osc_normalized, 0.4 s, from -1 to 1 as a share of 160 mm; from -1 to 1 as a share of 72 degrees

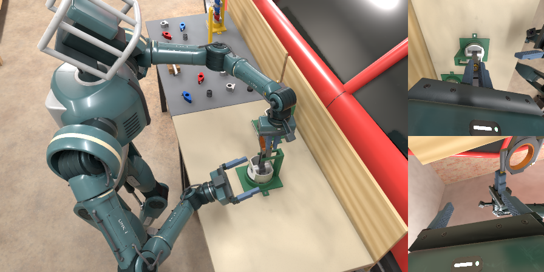R 487 -71 236, 88 30 37, -33 94 2, 110. L 557 40 258, -1 -2 -100, -99 -13 1, 12. Base. Camera 392 -715 1170, -5 65 -76, 100 9 0

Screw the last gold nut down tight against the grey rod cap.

[0.000, 0.000, 0.000, 0.000, 0.000, 0.000, -1.00, -0.015, 0.002, 0.005, -0.009, -0.012, -0.661, 0.59, 0.000, 0.000, 0.000]
